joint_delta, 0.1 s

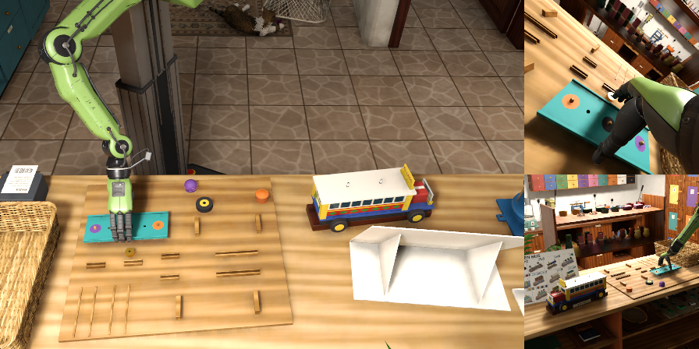R joints -54 67 86 -33 118, 191 -619 58, 0 -3 -100, 46 -89 3, 96, tips 15 -15 122, 21 108 123, 4 108 124, -12 109 120. Torso joints 898. Base. Camera 826 -1315 1172, -23 66 -72, 93 37 4

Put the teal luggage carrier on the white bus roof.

R550451470512436499t500500500i500500500m500500500r500501500 B500500500
